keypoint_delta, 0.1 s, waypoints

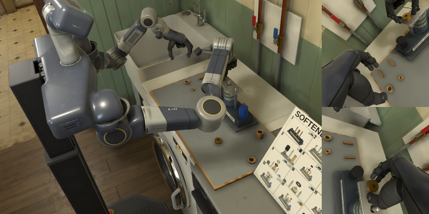R 156 810 1133, 0 100 -1, 26 1 97, 30, tips 14 24 124, 24 70 126, 6 69 125, -10 40 64, -22 40 57. L -22 774 1279, 0 100 0, -99 0 -12, 60, tips 15 -9 124, 24 -84 125, 7 -85 126, -10 -40 66, -21 -40 59. Base. Camera 1839, -9 64 76, 99 15 0

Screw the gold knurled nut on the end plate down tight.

R501501499523500513478499491t501505500i500492500m500495500r500500502l501499503 L500500499t500500500i500500500m500501500r500500500l499500500 B500500500
